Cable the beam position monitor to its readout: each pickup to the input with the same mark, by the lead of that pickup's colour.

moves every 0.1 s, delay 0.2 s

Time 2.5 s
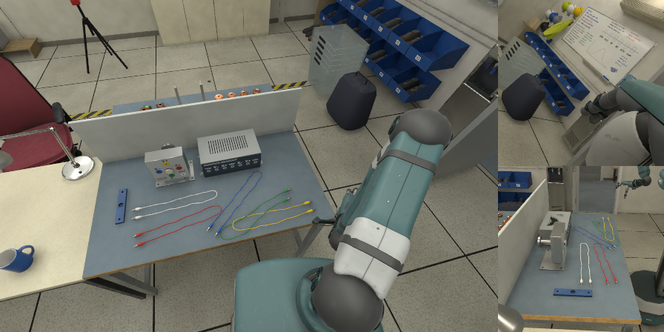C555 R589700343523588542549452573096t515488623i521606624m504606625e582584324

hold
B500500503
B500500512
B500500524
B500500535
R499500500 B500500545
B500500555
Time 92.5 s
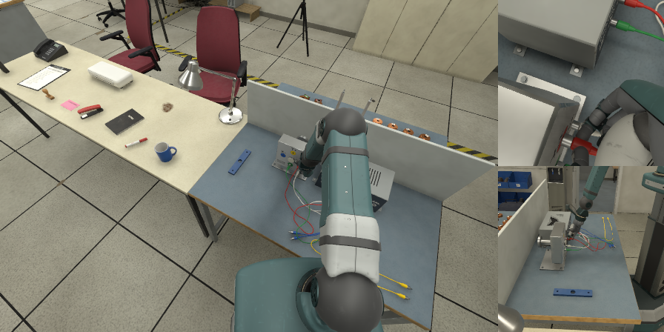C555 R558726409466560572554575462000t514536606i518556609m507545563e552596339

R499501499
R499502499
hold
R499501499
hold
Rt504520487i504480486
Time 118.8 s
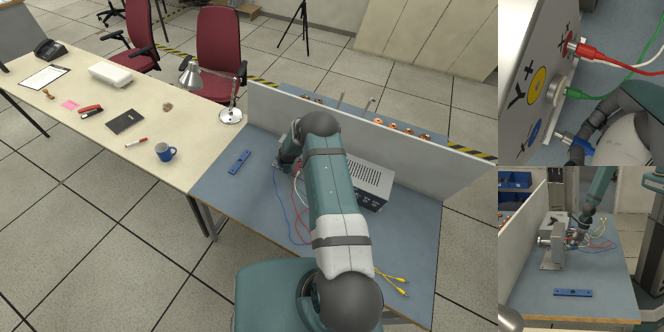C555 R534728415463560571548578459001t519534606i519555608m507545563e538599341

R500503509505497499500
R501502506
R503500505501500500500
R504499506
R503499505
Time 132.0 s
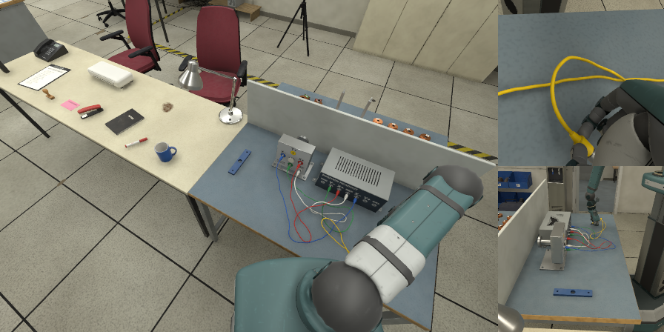C555 R633752319546588494412545488000t517537605i519558607m507545562e608610309

R501503503t501504498i501492495
hold
Rt501505498
hold
Rt500503499i500496498
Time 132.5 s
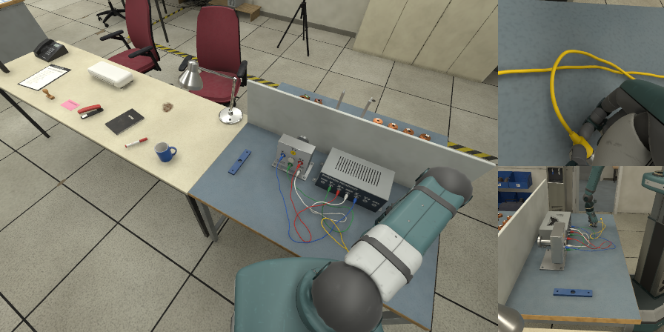C555 R633754322546589496412545484001t518535605i519558607m507545562e607614311

Rt499500500i499500500
Rt500498500i500502500
Rt500496501i499504500
Rt500494500i499506500m500499503
Ri499506500m500499506
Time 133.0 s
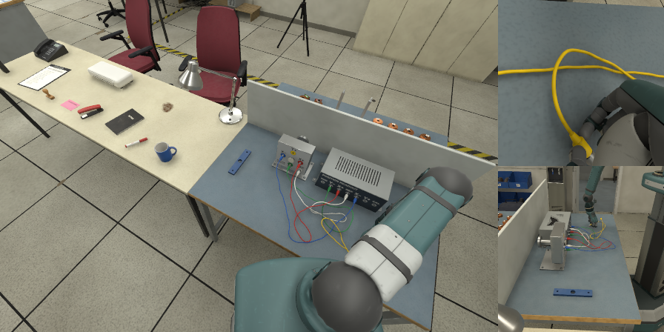C555 R634754322546589496412545484004t517534606i518559607m507545562e607614311

Rt500498500i499506501
Ri499505501m500500506
Rm499500506
Ri499504501m499500505
Ri499504502m500500503
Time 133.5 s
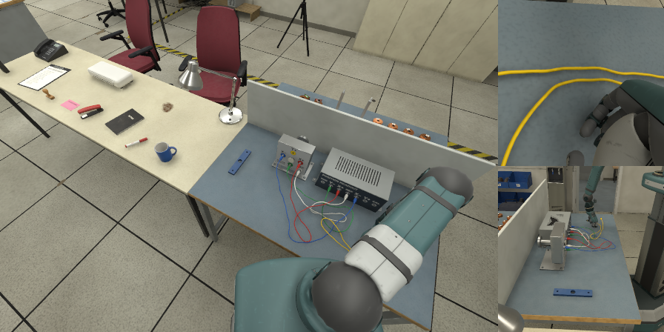C555 R634754322546589496412545484010t517529606i518564607m507544570e607614311

Rm500500502
hold
hold
R498490500500503499500t500496500i499507501
R498478500500507497500i499508501
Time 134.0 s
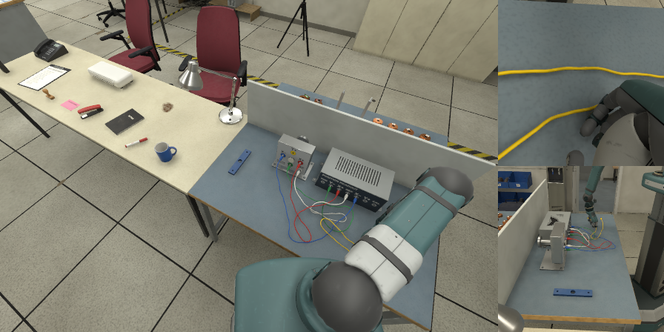C555 R634754322546589495412544484011t517529606i517566608m506544574e607614311

R501474500500515495500i500502500
R503477498500522493500i500498499
R505483497501528492500
R507489497502531492500i500498499
R508494497502532492500
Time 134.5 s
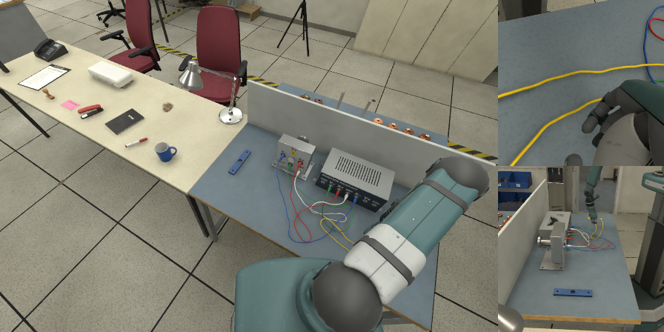C555 R635743321550585483415552508017t517525606i517571608m506544574e606604310

R508497497503532493500
R508499496504532493500
R509500497504532494500
R509500497505532494500
R509501496506533495500
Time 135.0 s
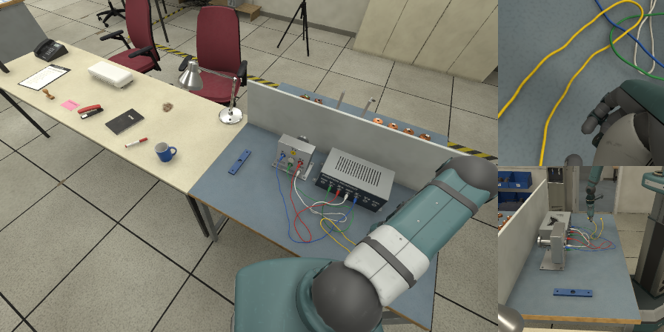C555 R638740318543580458443560556017t517525606i517569607m506544574e608600307

R509501495506533495500
R509501495507532496500
R509501495507532496500
R509501495508532496500
R509501495508532496500
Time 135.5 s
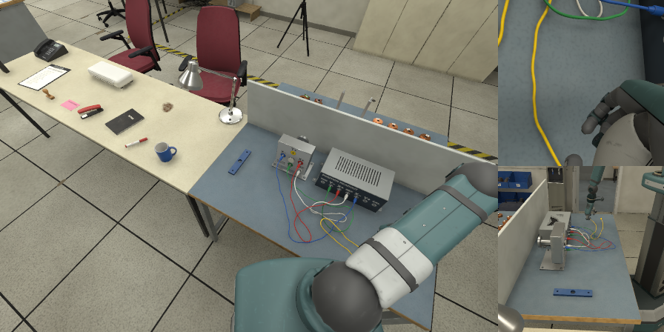C555 R643741315520582447493555583017t517525606i517569607m506544574e610599303

R509501495509531497500
R509502494510531497500
R509502493510532497500
R509502493511531497500
R508502492511531497500
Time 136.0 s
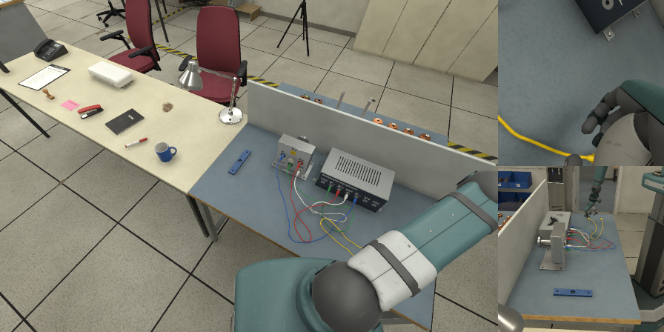C555 R647742312496590457546540579017t517525606i517569607m506544574e613599298

R508502492512531498500
R508502492513531498500
R508503492513530498500
R507503491514530498500
R507503491515530498500
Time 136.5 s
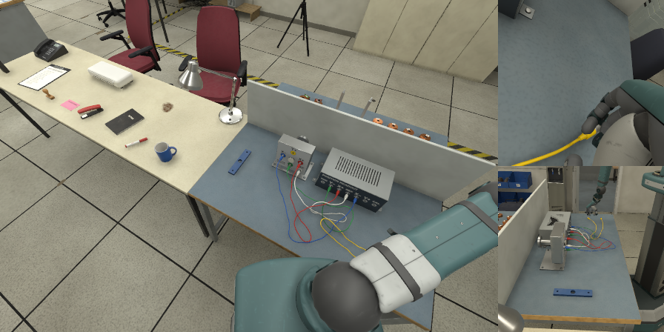C555 R651743310482597486586523546017t517525606i517569607m506544574e616600292

R507503491515529498500
R506503491516529498500
R506504491517528498500
R506504491518528498500
R506504491518527498500
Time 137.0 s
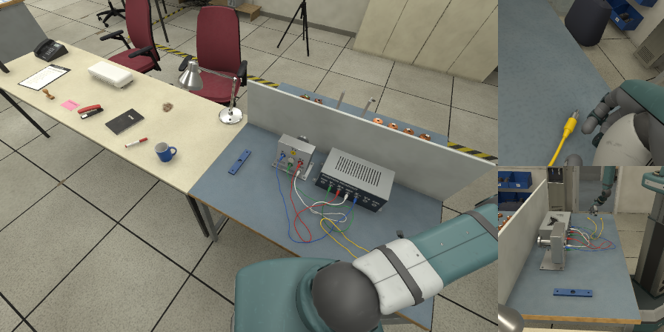C555 R655745307487596524599513498017t517525606i517569607m506544574e619604287

R505504492516523498500
R504504494514518499500
R502502496508511499500
hold
hold
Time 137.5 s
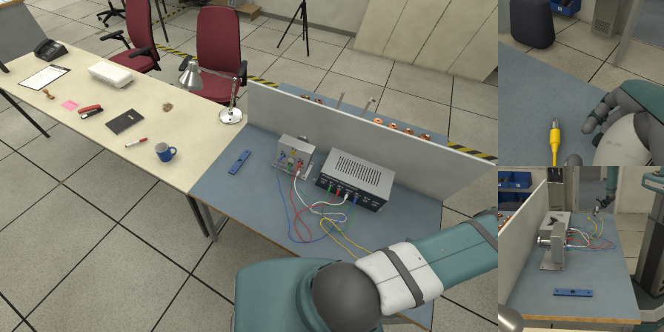C555 R658747304506585553591517462017t517525606i517569607m506544574e621611283

hold
R502506506500499500500
R504512512500498500500
R504515513500497500500
R503515510
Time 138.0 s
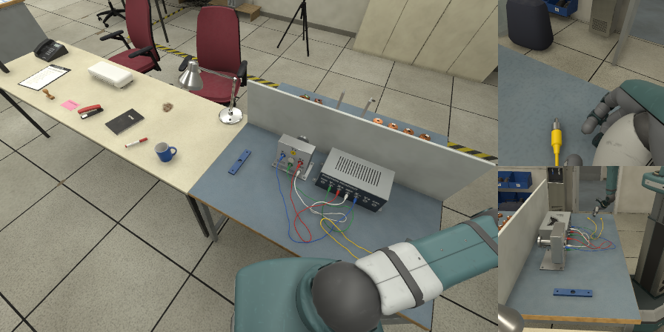C555 R659748306507584553591517462017t517525606i517569607m506544574e622612284

R501513505500499500500
R500510502
R500506504500499500500
R501502507499498499500
R500500510499496499500
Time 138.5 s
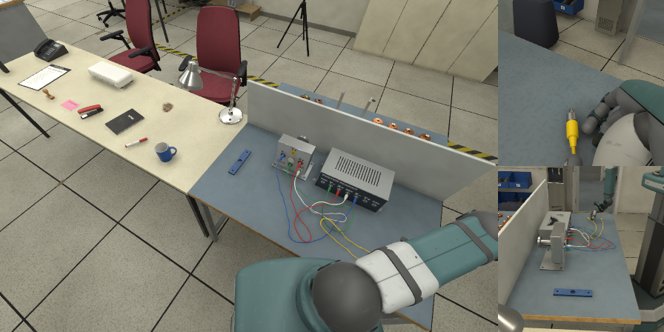C555 R660755309505584554592517464017t517525606i517569607m506544574e621620286

R500499513499496499500
R500500516499495498500
R499500517499495498500
R498500518499495498500
R497500518499494498500
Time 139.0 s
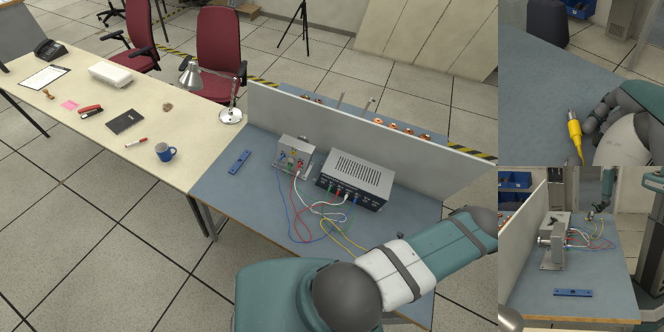C555 R660756316503585552595514471017t517525606i517569607m506544574e620621289

R496501518499494498500
R495501518500494498500
R494500517500495498500
R493500517500495498500
R493500515499495498500
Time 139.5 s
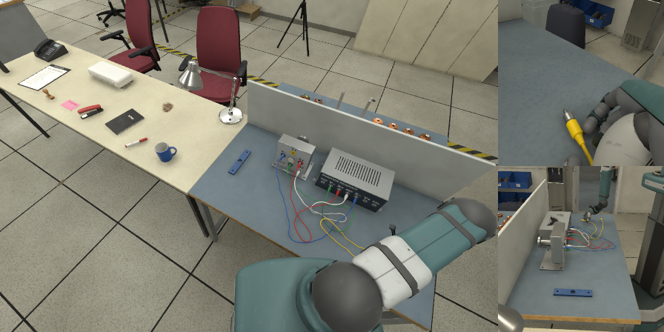C555 R658756325501586551598510481017t517525606i517569607m506544574e617622295

R494500513499495498500
R495500511500496498500
R496500509
R497500505500499500500
hold
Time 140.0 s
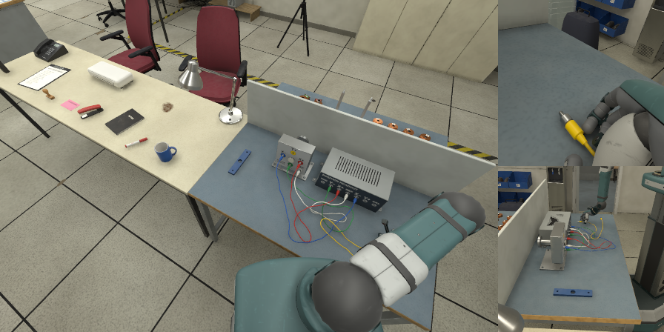C555 R655756332500586550599507489017t517525606i517569607m506544574e615623299

hold
hold
R502500503500499499500
R504500505500498498500
R504501506500498498500
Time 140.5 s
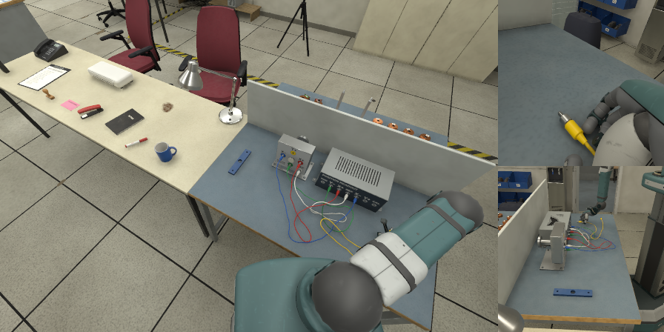C555 R654756333499586550599507490017t517525606i517569607m506544574e614623300

R504501505500498498500
R503502503
R501503501
hold
R500502500500500500500i500500501
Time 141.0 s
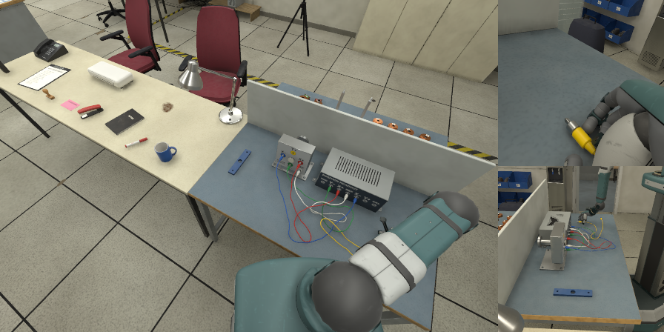C555 R656757336501587550600504493017t517525606i517569607m506544574e614625301

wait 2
Rt500504500i500496501
hold
Rt500504501i500496501
Rt500503500i500496500
Ri500496500
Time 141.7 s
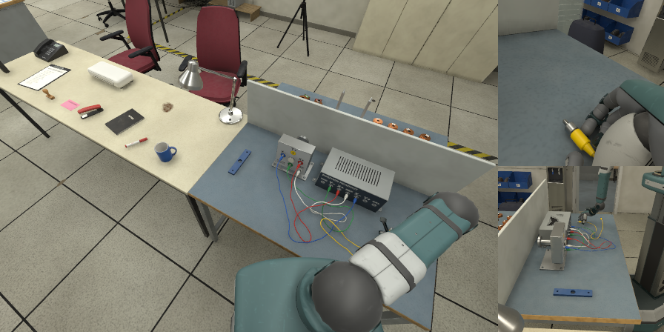C555 R657757336501586550600503493012t517528606i518566607m506544574e614625301

Rt500502500i500496501
Rt500502500i500496501
Rt500503500i500496501
Rt500503500i500495500
Rt500499500i500499500
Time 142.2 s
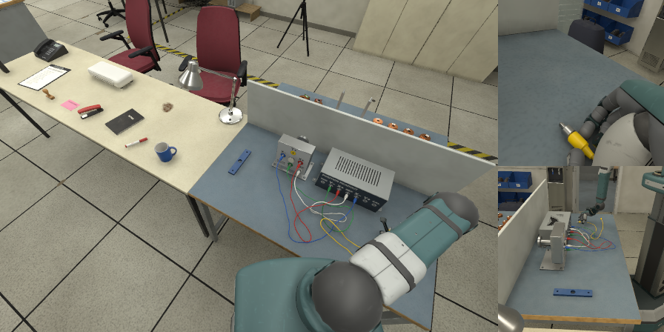C555 R657757336501586550600503493006t517532607i518561608m506544574e614625301

Rt501502498i501497498m500500499
Rt501506496i501494496m500500497
Rt501509495i501492496
Rt501507497m500500497
Rt501508497i501492497m500500497
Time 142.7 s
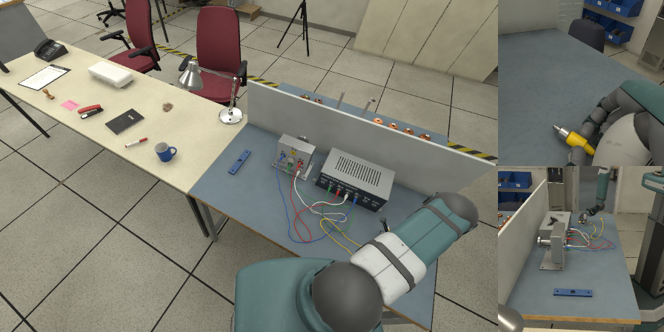C555 R656757336501586550600503493002t518534605i519558606m506544572e614626301

Rm500500497
Rm500500497
R499499500t501510496i502490495m500500497
R498492501t502516492i503484491m500500497
R498482501501501501500t502515492i503485491m500500497
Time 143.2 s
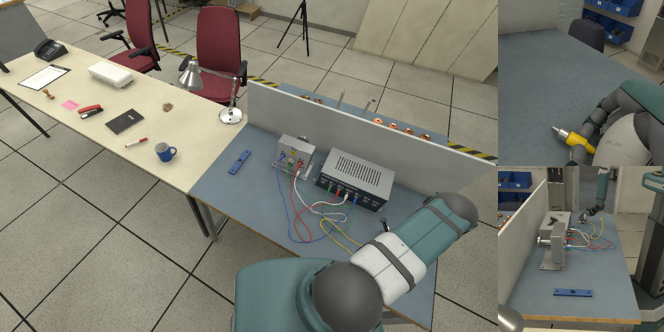C555 R656757336501586550600503493000t518535605i518558607m506544568e614626301

R494473503502503504500t502512495i502488494m500500497
R488467505503504507500t502507497i501492496m500500497
R479468510504508513500t502508496i501491495m500501498
R470473514505511518500t502510495i502489494
R464482516505514520500t503513494i503487493
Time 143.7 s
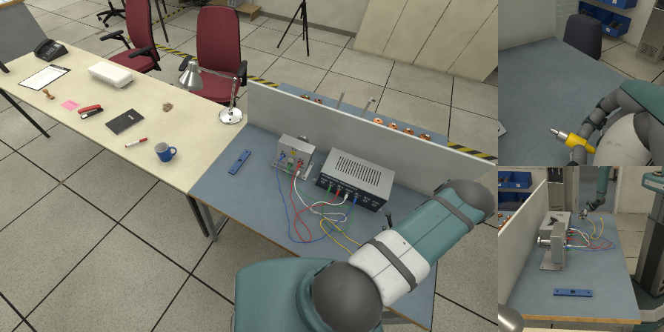C555 R652744337497585553599512488000t517535605i519557608m506544563e613614302

R462491517504515521500t503514492i503486491
R462502518502516521500t503516491i504484490
R463509520501515519500t503518490i504483488
R471513524500513516500
R482514527498510512500t503516491i504484489
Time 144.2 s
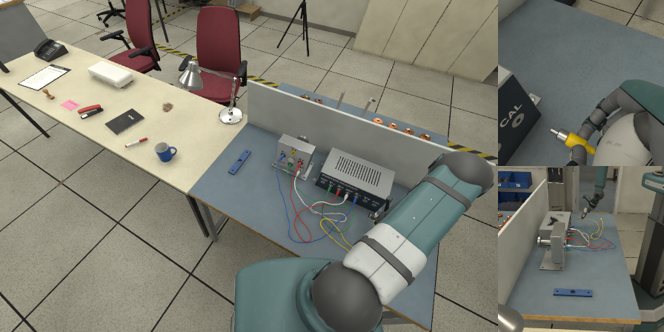C555 R632739346482576563580548465000t517535605i518557608m506545562e605600310

R495511526498505508500t503515492i503486490
R503507521i503485490
R504503512
Rt503510495i502489493m500501499
Rt502507497i501492495
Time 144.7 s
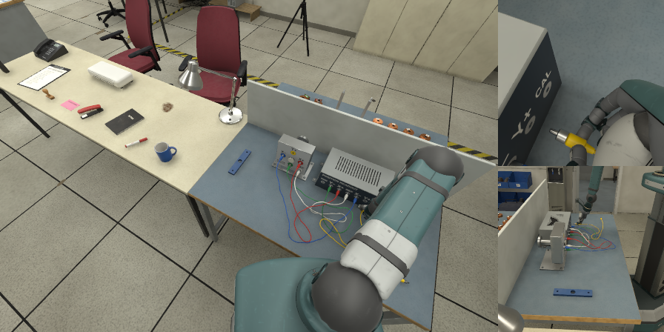C555 R627744358478574564567559455000t517535606i519557608m506545562e599605318

hold
Rm500500501
hold
hold
R501501504
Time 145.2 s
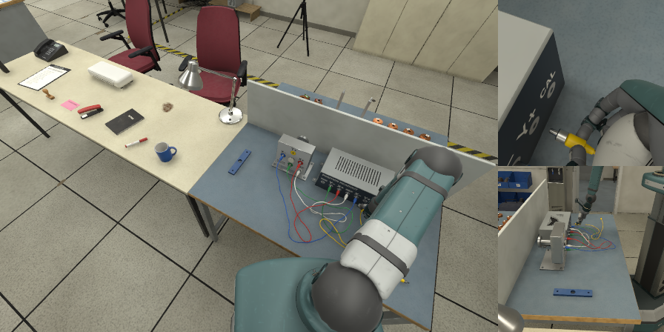C555 R627744359478574564567559455001t517535606i519557608m506546562e599605318

R503502507
R503501506
R502500505500500500500
R503500505
R503500505
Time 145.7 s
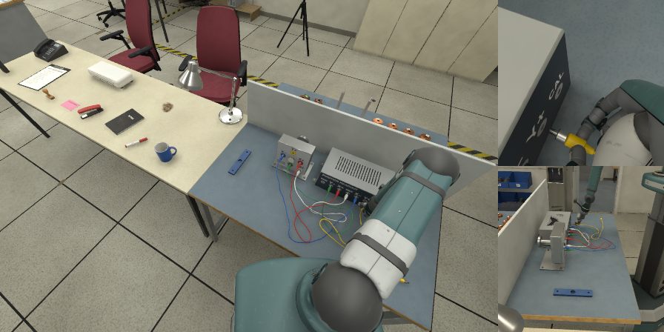C555 R628745361478574564567559455001t517535606i519557608m506546563e599606319

R503500504500499500500
R503499503
hold
R502498502t503510495i501490494
R503498502t503512494i502488492
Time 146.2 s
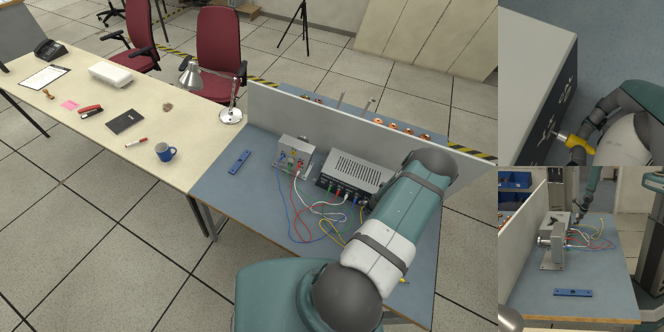C555 R629745363477574563568559456001t517535606i519557608m506546563e599607319

R503498502t504514493i503487492
Rt504516492i503485490
Rt504517491i504484489
Rt504518490i504483488
hold
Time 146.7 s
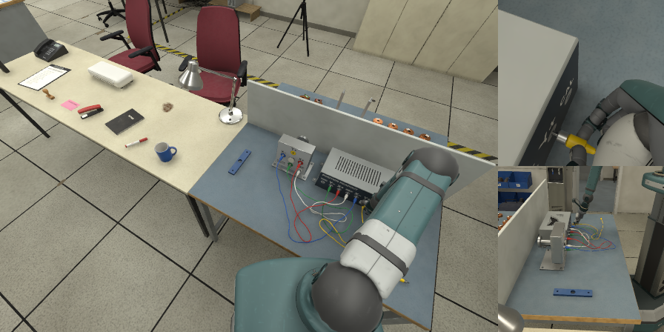C555 R630744363477574563568559456001t517535606i519557608m506546563e599607319

R502500503t505521487i505480485
R503499505t505524484i505478482
R505499508t506525484i506477482
R506499510t506526483i506476481
R506498511
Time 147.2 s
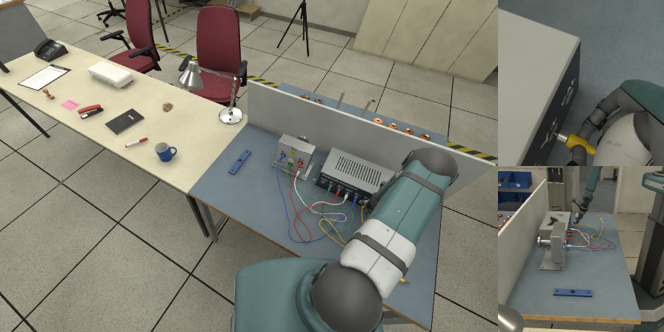C555 R630744364477574563568559456001t517536606i519557608m506546563e599607319

R506498510
Rt505525482
R504499505
R503499503
R502499503
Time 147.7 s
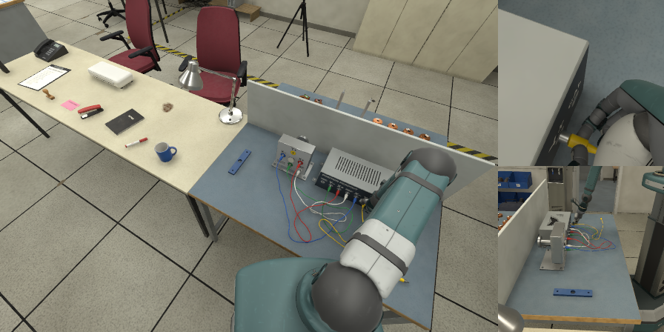C555 R631744366477574563567559455000t516537606i518557608m506546563e599608320

hold
R502499503
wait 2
R501500501
R501500499
R500500498
hold
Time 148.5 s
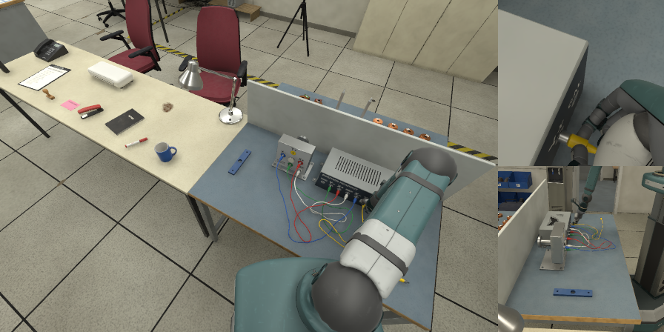C555 R631744365477574564568559456000t516537606i518557608m506546563e599607319

Rt505524483i506476482
Rt504520486i505479485m500500499
Rt503516490i504484489
R500500500t501506497i501494497m500499500
Rt500499500i500501500m500500501
R501500501t500497500i500503500
Rt500495502i499505500
Rt501491500i499510499m500499505
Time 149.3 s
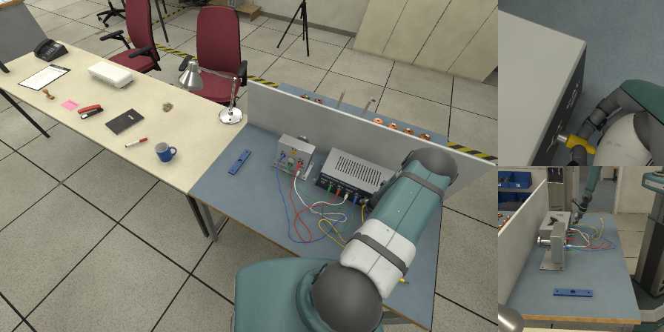C555 R631744365477574563568559456001t517535606i518558609m506545562e599607319

Rt501491500i499508499m500499506
Rt501496499i500504499m500500506
Rt500501500m500500506
R499499498t500502500i500499500m500499505
R498494490500501500500m500499504
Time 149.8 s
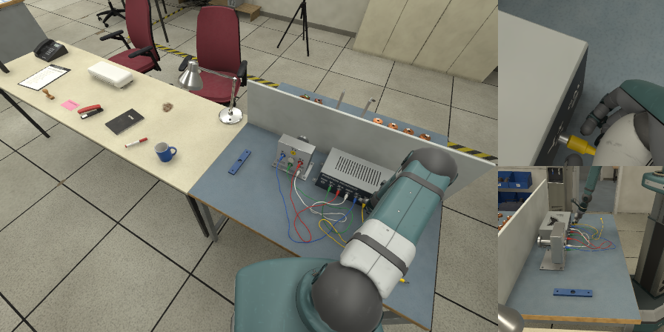C555 R631744365477574563568559456016t517525607i517567608m506544568e599607319

R496488480500503500500
R492483470500503500500
R489482463500502499500
R493485456498494495500
R500490452496485491500
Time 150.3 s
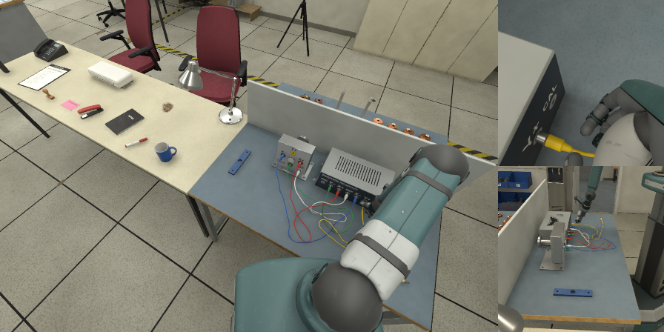C555 R629740357479574564566559454013t517527607i517567608m506544574e600601316

R507495456494479488500
R511499462493476486500
R513501466492476485500
R513503467490476485500
R514504467489476485500
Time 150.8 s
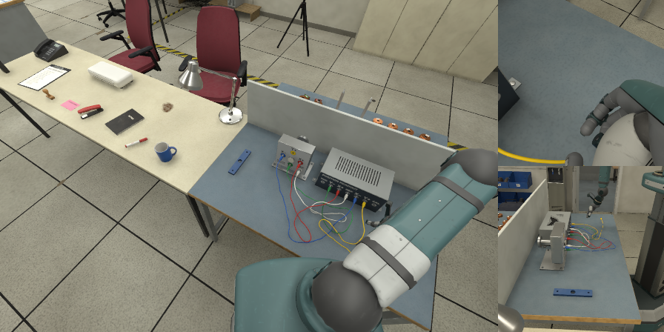C555 R630735333477582552586542471013t517527607i517567608m506544574e607594305

R514505468488476485500
R513507468486476486500
R512508468485476486500
R513508468484476485500
R512509468483477485500
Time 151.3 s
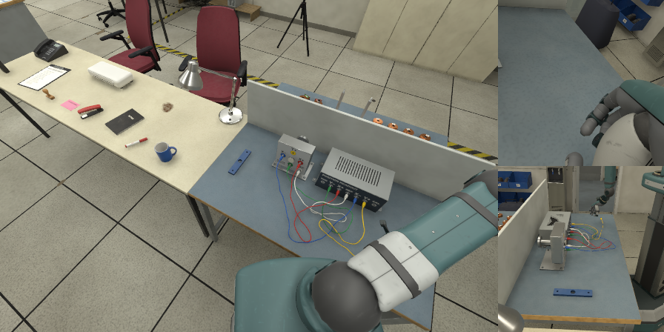C555 R637738315485596523599514509013t517527607i517567608m506544574e614596295

R512510469483478485500
R511510469482478486500
R511510469481479487500
R510511470481480487500
R509510474482483489500
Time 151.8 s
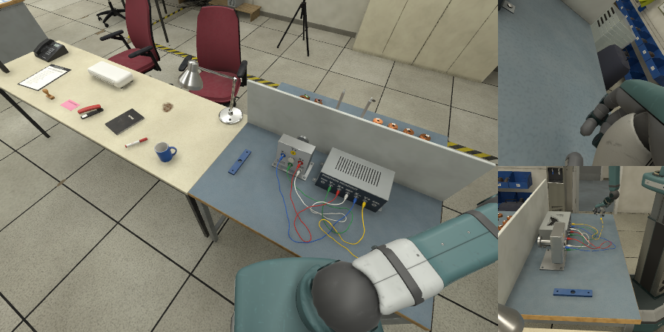C555 R645743296509599490587497549013t517527607i517567608m506544574e620603286

R508508478485486491500
R505505487491492495500
hold
R500500499
hold
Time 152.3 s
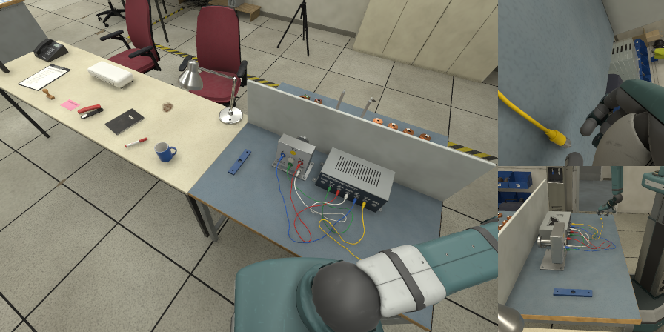C555 R650747284532589469570500571013t517527607i517567608m506544574e623611279

R500501500
R502508502
R503515505500499500500
R503517505
R502516503
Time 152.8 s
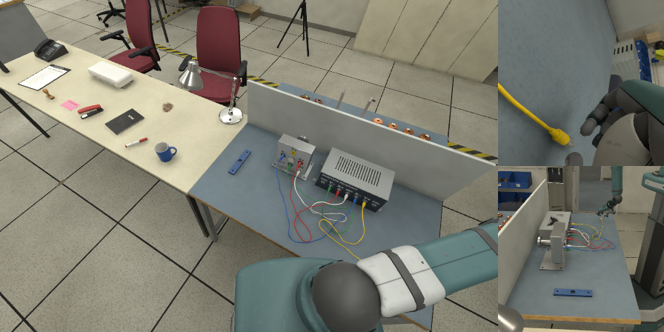C555 R651750284532589468570500572013t517527607i517567608m506544574e623612279

R501513501
R500509501
R499505501
hold
hold
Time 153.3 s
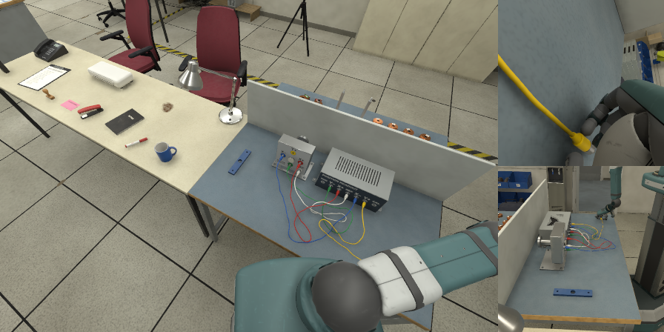C555 R652756285533589469569500572013t517527606i517566607m506544574e623620280

Rt501504500i500496501
hold
Rt501504500i500496501
R499502499i500495500
Rt500502500
Rt500498500i500496500
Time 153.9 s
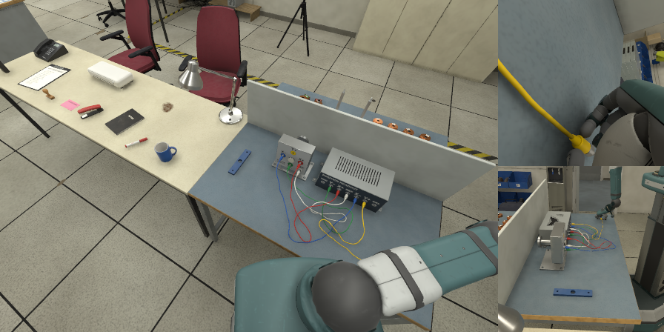C555 R652756286533589469569500572008t517531606i518564607m506544574e623620280

Rt500497500i500496501
Ri500496501
Ri500496501
Ri500496501
Ri500496500
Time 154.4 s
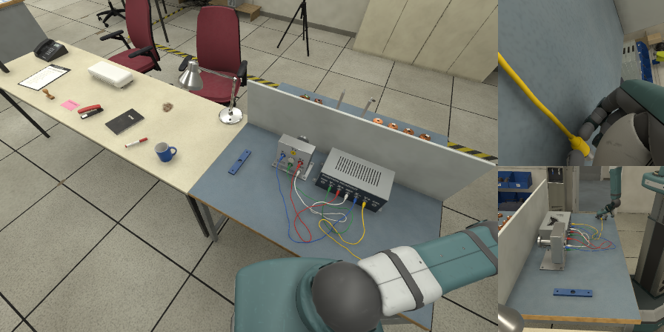C555 R652756286533589469569500572007t517529606i518558607m506544574e623620280

Ri500496500
Ri500496500
Rt500502500i500499500
Rt501507498i501496498m500500498
Rt501510496i501493496m500500497
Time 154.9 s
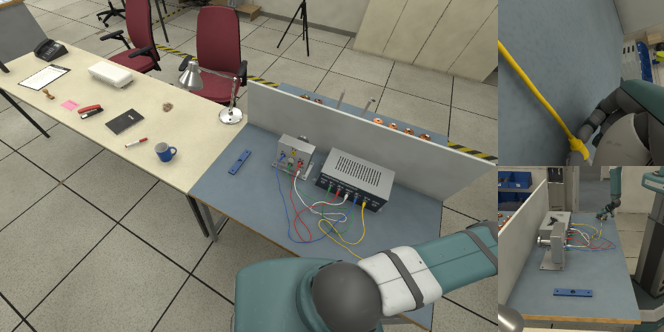C555 R652756286533589469569500572005t517529606i519555607m506544574e623620280

Rt501509496i502492495m500500497
Rt500508496i502490495m500500497
Rm500500497
Rm500500497
Rm500500497
